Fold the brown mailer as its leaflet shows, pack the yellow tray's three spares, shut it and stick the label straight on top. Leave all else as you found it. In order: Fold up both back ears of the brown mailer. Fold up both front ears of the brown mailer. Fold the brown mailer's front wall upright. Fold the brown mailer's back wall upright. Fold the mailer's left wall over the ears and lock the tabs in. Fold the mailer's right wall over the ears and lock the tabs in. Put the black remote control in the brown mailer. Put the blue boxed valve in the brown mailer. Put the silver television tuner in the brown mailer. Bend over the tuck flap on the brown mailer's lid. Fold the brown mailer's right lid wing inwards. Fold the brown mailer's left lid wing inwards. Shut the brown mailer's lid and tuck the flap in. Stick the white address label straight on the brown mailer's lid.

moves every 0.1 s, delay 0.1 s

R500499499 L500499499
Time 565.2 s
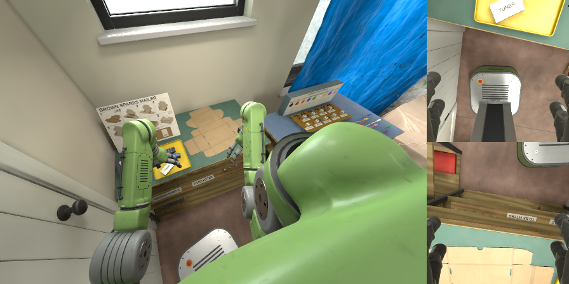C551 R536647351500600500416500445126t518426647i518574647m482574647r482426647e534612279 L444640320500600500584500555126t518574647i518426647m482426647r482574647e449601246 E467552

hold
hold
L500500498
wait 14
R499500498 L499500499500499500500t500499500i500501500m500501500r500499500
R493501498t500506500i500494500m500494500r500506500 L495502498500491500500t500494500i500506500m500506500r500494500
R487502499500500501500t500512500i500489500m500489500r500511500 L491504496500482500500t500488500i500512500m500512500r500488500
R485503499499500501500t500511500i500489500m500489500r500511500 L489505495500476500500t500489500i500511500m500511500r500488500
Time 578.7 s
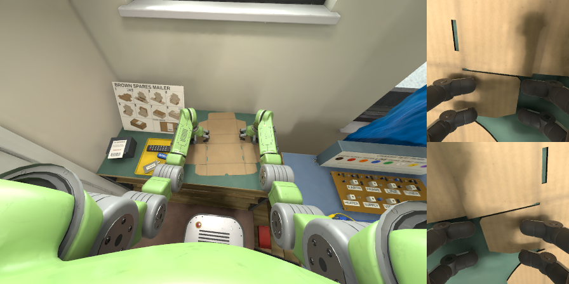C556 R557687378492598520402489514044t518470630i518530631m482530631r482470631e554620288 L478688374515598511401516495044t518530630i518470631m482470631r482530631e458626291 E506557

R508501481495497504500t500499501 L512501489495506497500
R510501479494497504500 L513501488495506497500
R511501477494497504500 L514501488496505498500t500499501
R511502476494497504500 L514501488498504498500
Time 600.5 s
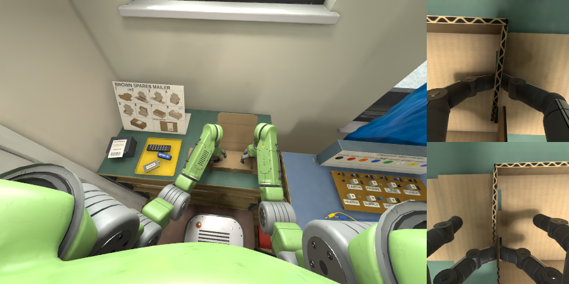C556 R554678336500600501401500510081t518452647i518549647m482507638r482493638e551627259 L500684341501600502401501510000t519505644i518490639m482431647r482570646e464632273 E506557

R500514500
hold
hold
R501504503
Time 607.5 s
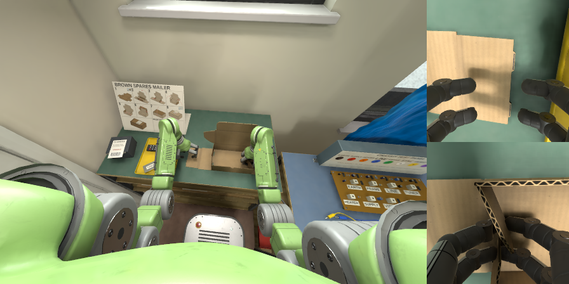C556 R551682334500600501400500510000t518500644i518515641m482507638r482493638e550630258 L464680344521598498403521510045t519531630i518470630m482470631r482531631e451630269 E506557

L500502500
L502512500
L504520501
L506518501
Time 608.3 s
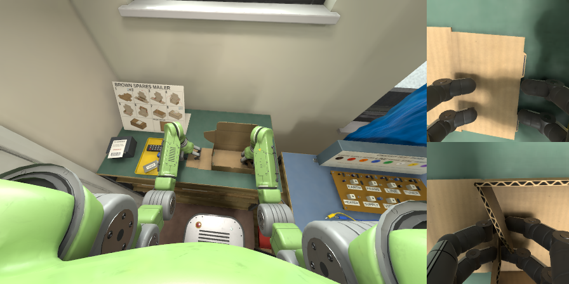C556 R551682334500600501400500510000t518500644i518515641m482507638r482493638e550630258 L468687345520598498403520510045t519531630i518470630m482470631r482531630e452632270 E506557

L504493498
L504487499
L506483498t499497500r500497500
L510479498r500496500
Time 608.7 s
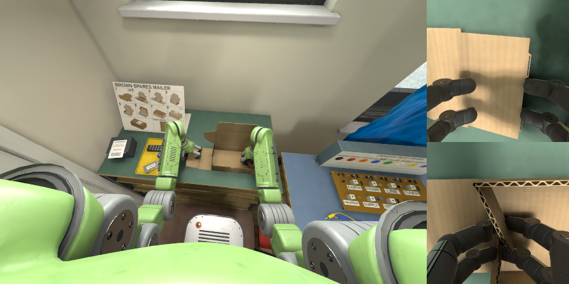C556 R551682334500600501400500510000t518500644i518515641m482507638r482493638e550629257 L469684344521598498403521510047t519533631i518470630m482470631r482533631e453633269 E506557

L515477498t499495500r500495499
L522477497t500494499
L528480496r500494498
L533486495t500493499
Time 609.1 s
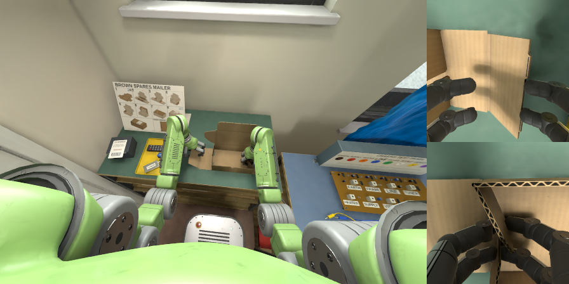C556 R551682334501600501400501510000t518500644i518515641m482507638r482493638e550629257 L476674344520598498403520510047t518533630i518470630m482470631r482532631e454630270 E506557

L534494495r500495499
L529501495t500497502
L520507496r500501500
L506515498500500499500t500502503r500503501
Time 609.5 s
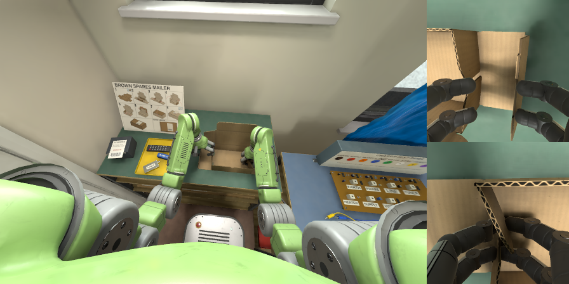C556 R551682334500600501400500510000t518500644i518515641m482507638r482493638e550629257 L487671343520598498403520510040t518526628i518470630m482470631r482527630e457630272 E506557

L494522499t501504503
L489524500t501504502
L489524500t501503501r500501500
L492526499t500503501r500501500
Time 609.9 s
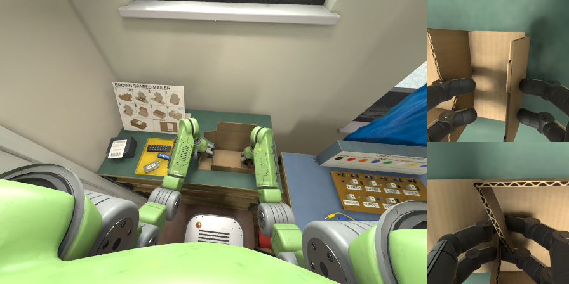C556 R551682334500600501400500510000t518500644i518515641m482507638r482493638e550629257 L486679343521598498403521511043t519529631i518470630m482469630r482530631e457632270 E506557

L494530498499500501500t500502500
L498521498497500498500m500509501
L503498502497499492500t500500499
L504480501498499487500m500502500
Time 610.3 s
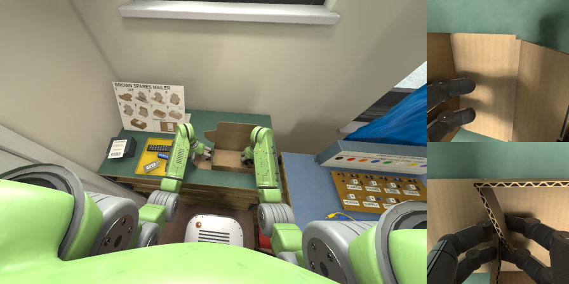C556 R551682334500600501401500510000t518501644i518515641m482507638r482493638e550629257 L484685343528596497405529511047t519532632i518469630m482469631r482531631e455634269 E506557

L506476498499500486500t499498498
L514471496501501489500
L522469496502500493500t499497499r500498499
L527475496503500497500t500496499
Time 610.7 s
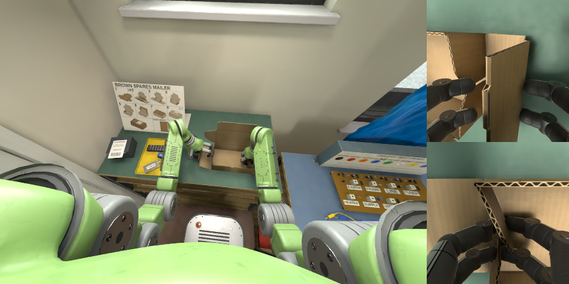C556 R551682334500600501401500510000t518501644i518515641m482507638r482493638e550629257 L489674342545589497411545511047t518533631i518469630m482470631r482532631e454634269 E506557

L529485496
L528494496501500499500
L525501496r500500501
L516504497t500500503r500502502
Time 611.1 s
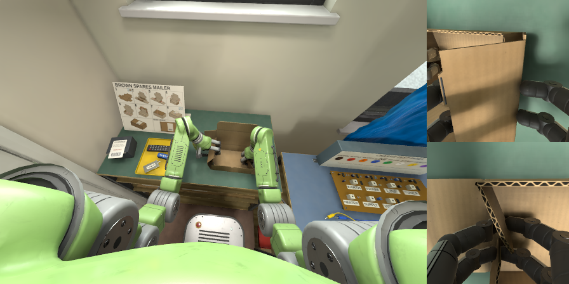C556 R551682335500600501401500510000t518501644i518515641m482507638r482493638e550629258 L500668341546589500412546512043t518528628i518469630m482470631r482528629e456633269 E506557

Lr500504503
Lt500503505r500505503
Lt500505505
Lt500507506r500500499
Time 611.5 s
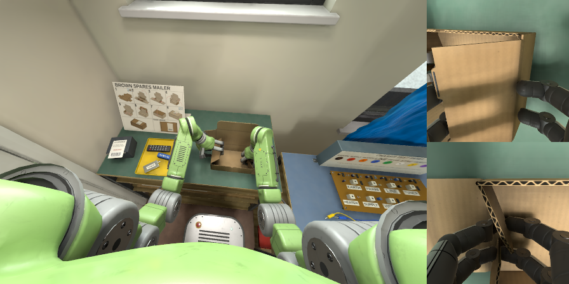C556 R551682335500600501401500510000t518501644i518515641m482507638r482493638e550629258 L503668341547589500412546512040t518525627i518469630m482470631r482531631e457633269 E506557

L498505499t501510507i500498501m500497501r500502500
L488507501496500499500t501517513i500491510m500492509r500507508
L476508502493500498500t501524517i500484518m500486516r500513516
L466495505494500497500t500512512i500489514
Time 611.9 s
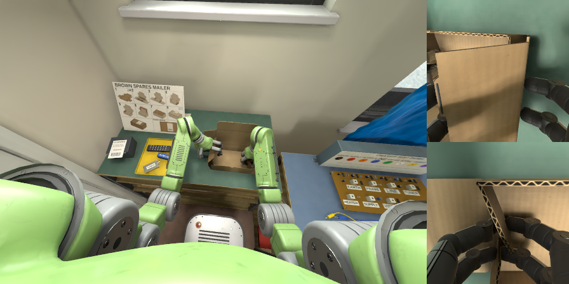C556 R551682335500600501401500510000t518501644i518515641m482507638r482493638e550629258 L501669341547588497412547510052t519535635i518466633m482467633r482534633e456633270 E506557

L461484504494500496500t499502506i500496506m500495507r500506509
L462472504494500495500t499498502r500500503
L463466504493500495500t499498499r500499500
R500500499 L458474505t500499499i500501500
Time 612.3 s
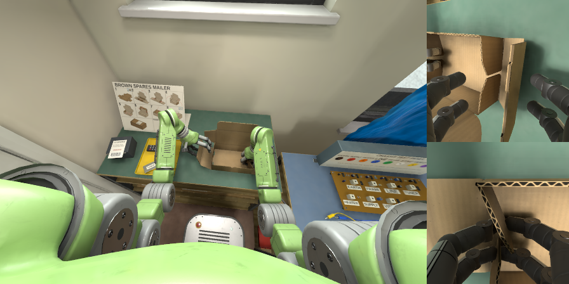C556 R551682334500600501401500510000t518501644i518515641m482507638r482493638e550629257 L483661343553584488416554505074t519545648i518455647m482456647r482545648e452629275 E506557

R499498499 L452490506
R499498499 L455508504
L465521502
L482532501
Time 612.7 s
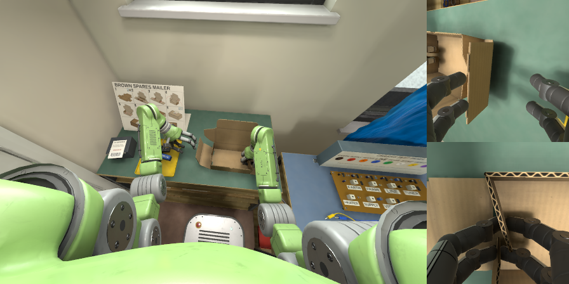C556 R551681334500600500400500510000t518501644i518515641m482507638r482493639e550628257 L466658345555582486417556503073t519544647i518456647m482456647r482544647e446620279 E506557

L498536499
L504524499
R500501499
L501500499
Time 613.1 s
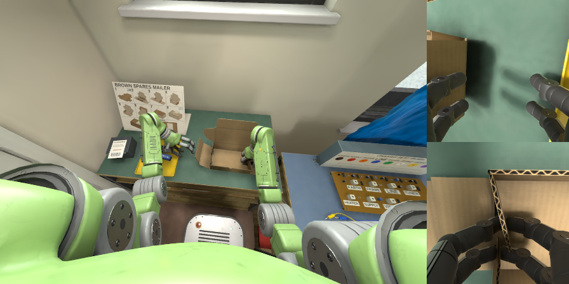C556 R551681334500600500400500510000t518501644i518515641m482507638r482493639e550628257 L463671345555582485417556503073t519544647i518456647m482456647r482544647e445626279 E506557

hold
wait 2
L500499498
hold
hold
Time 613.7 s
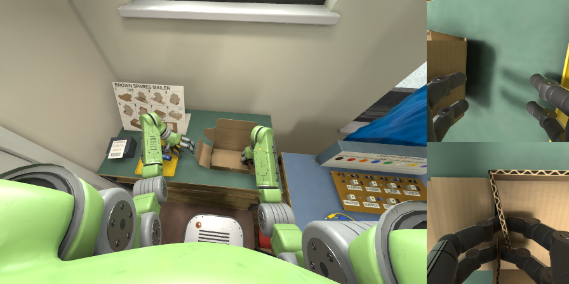C556 R551681334500600500400500510000t518501644i518515641m482507638r482493639e550628257 L463671345554583485417555503073t519544647i518456647m482456647r482544647e445626279 E506557

hold
Lt500482500i500507500m500506500r500489500
Lr500491501
Lt500484500r500487499
Lr500487498
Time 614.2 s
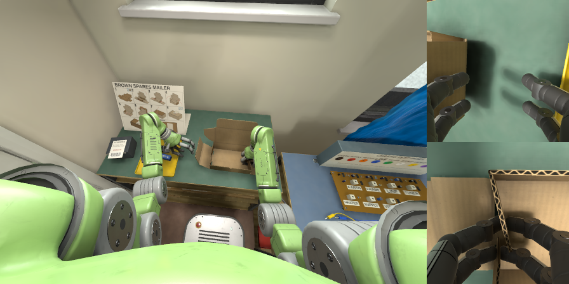C556 R551681334500600500400500510000t518501644i518515641m482507638r482493639e550628257 L463671345554583485417555503055t519531647i518460647m482460647r482537647e445626279 E506557

Lr500487498
Lr500487497
Lr500487496
Lr500488496
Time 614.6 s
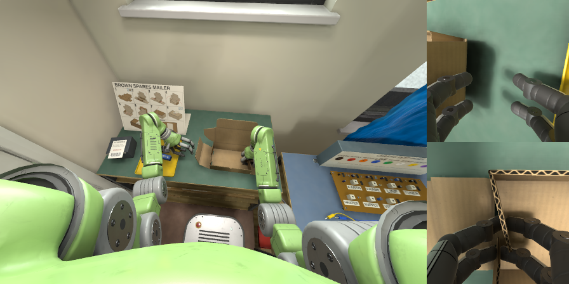C556 R551681334500600500400500510000t518501644i518515641m482507638r482493639e550628257 L463671345554583485417555503046t519524647i518462647m482462647r482524645e445626279 E506557

Lr500488495
Lr500488495
Lr500489494
Lr500489494
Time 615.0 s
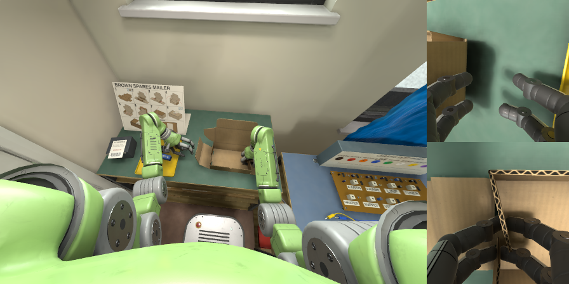C556 R551681334500600500400500510000t518501644i518515641m482507638r482493639e550628257 L463671345554583485417555503046t519524647i518462647m482462647r482507639e445626279 E506557

L502499499r500489493
R500501499501500500500 L511499501r500490493
R500501499503500500500 L521499504500501500500r500490493
R500502499504500500500 L526498505500502500500r500491492
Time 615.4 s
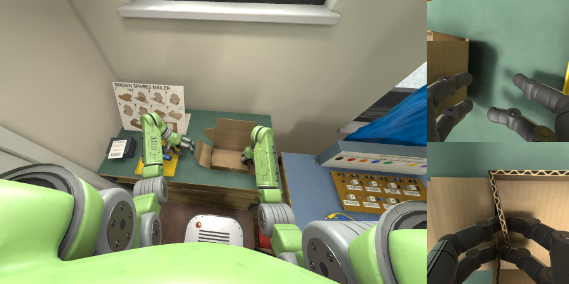C556 R551681334500600501400500510000t518501644i518515641m482507638r482493639e550628257 L465671345554583485417555503046t519524647i518462647m482462647r482494631e446627279 E506557

R500502499503500500500 L529498504r500491492
R500501499502500500500 L535498500r500492492
L541499496501500501500r500492491
L544500494r500494492
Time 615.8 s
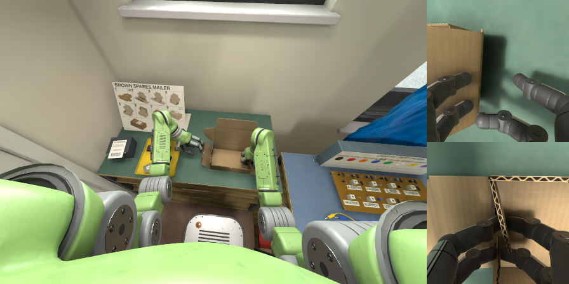C556 R551681334501600505400500510000t518501644i518515641m482507638r482493639e550629254 L478671347554583484417555505046t519524647i518462647m482463646r482484622e449628280 E506557

L542500493500500501500r500496494
L535500494m500500501r500498495
L531503494499501502500m500493502r500499495
L522505495m500487503r500499496
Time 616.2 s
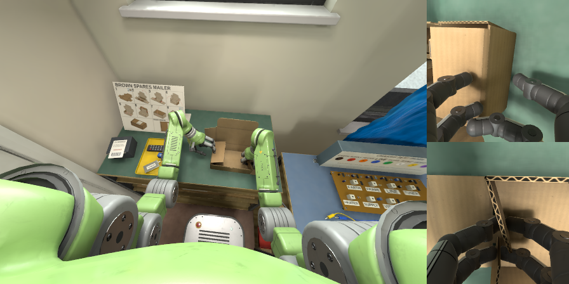C556 R551681334501600505400500510000t518501644i518515641m482507638r482492639e550629255 L495669345553584486416554505046t519524647i518462647m482478641r482478613e455630279 E506557

L515505496m500488504r500500496
Lt500497498m500488504r500500496
L506505496500501502500m500489505r500500496
L505506495504502506500t500498498m500489505r500500496
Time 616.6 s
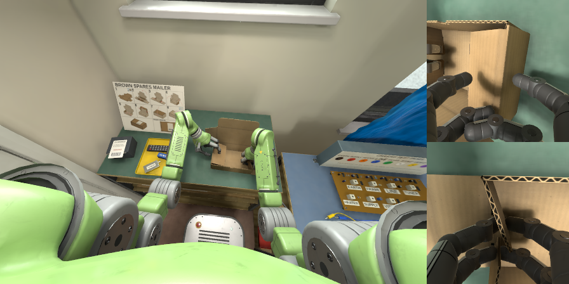C556 R551681334501600505400500510000t519501644i518515641m482507638r482492639e550629255 L500670345551585486415553505045t519523647i518462647m482489635r482477608e457630279 E506557

L505506494509502509500t500498498m500489505r500500496
L505507493512501512500t500498498m500489505r500500496
L505508493513501513500t500498498m500489505r500500496
L504506496513500514500t500500498m500488504r500500496
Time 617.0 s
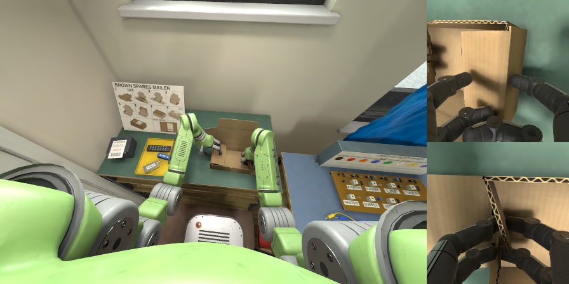C556 R551681334501600505400500510000t518501644i518515641m482507638r482493639e550629254 L501671343541591497409541512042t519520644i518463647m482484636r482478603e458632273 E506557

L503506497513499514500m500488504r500501496
L502506497514498513500t500500499m500488503r500501497
L502506496514497513500m500491503
L502507496514496512500i500500499m500497502r500500499
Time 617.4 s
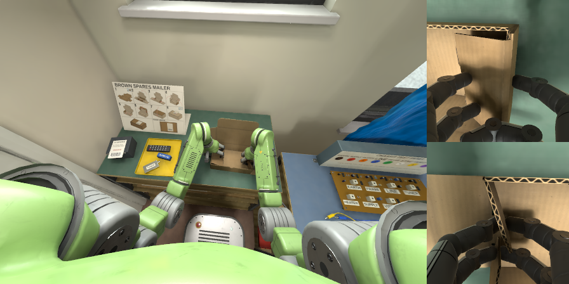C556 R551681334501600505400500510000t518501644i518515641m482507638r482493639e550629254 L501673343521596516403519517044t519522642i518462647m482471641r482478598e459634264 E506557

L502508497513496510500m500500502
L500509498
L499508499502500501500
L499506500
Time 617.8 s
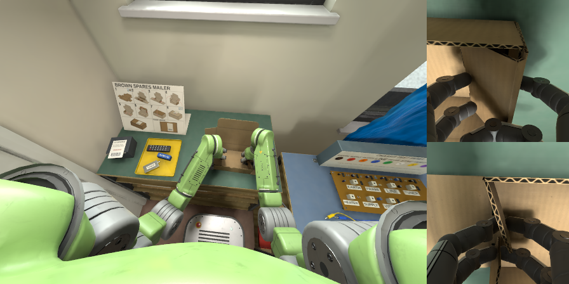C556 R551682334501600505400500510000t518501644i518515641m482507638r482493639e550629255 L502676342507594533401503514046t519524642i518462646m482467643r482478598e458636258 E506557

Li500500501m500498502
L499504499500500500500i500501502r500501502
Li500502502m500497502r500501503
Lm500497502r500501505
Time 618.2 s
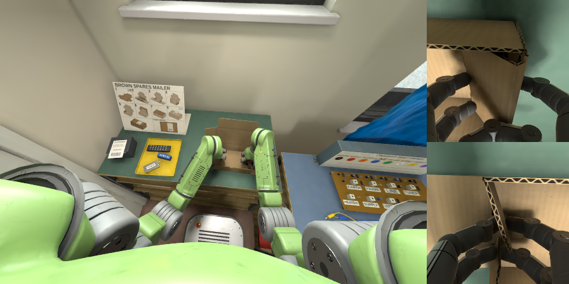C556 R551682334501600505400500510000t518501644i518515641m482507638r482492639e550629255 L502677343508594534401503514046t519523642i518462647m482466645r482478596e458636258 E506557

Li500503501m500497502
Li500502499r500502505
hold
Li500512499m500510500r500501499
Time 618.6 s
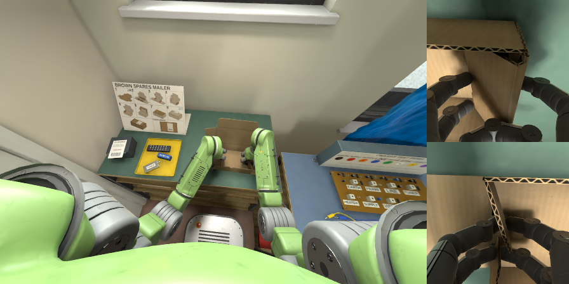C556 R551682334501600505400500510000t518501644i518515641m482507638r482493639e550629255 L502677343508594534401503515045t519524642i518463648m482462647r482478598e458636258 E506557

Li500511500r500501498
Li500511498m500513498r500501498
Li500504498m500513497
Lt500496499i500501499m500513497r500501502
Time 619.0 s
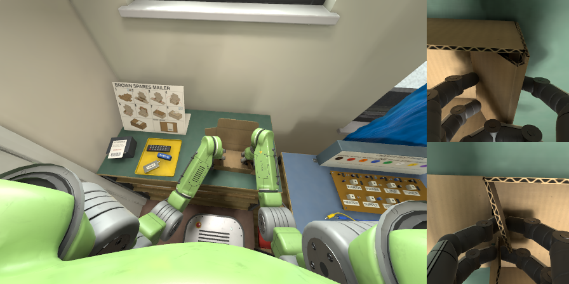C556 R551682334501600505400500510000t518501644i518515641m482507638r482493639e550629255 L502677343508594534401503514037t519524642i518471647m482474646r482479595e458636258 E506557

Li500499500m500513496r500500504
Lt500497499i501499500m500512495r500500505
Li500506499m500512495r500501505
Lm500512495r500501506
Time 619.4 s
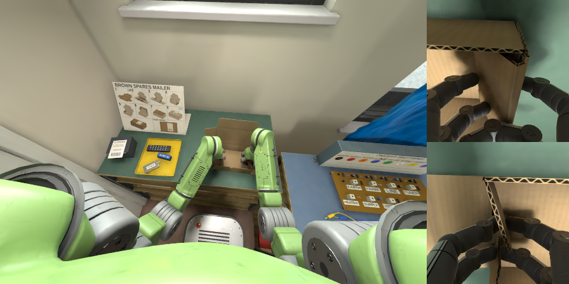C556 R551682334500600505400500510000t518501644i518515641m482507638r482493639e550629255 L502677343508594534401503515037t519524642i518471646m482486642r482478597e458636258 E506557

hold
hold
hold
hold
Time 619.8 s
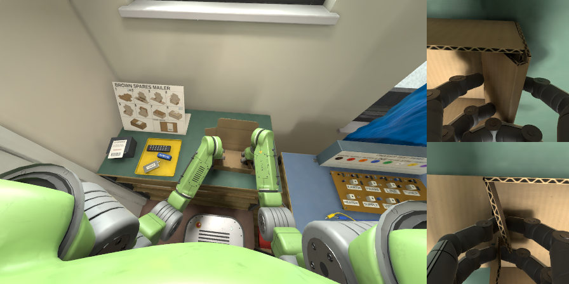C556 R551682334501600505400500510000t518501644i518515641m482507638r482493639e550629255 L502677343508594534401503515032t519524642i518476645m482491641r482478599e458636258 E506557

L500508500500498504500
L501512500500496509500
L501515500500496511500r500501498
L501518500500496510500m500505497r500501496
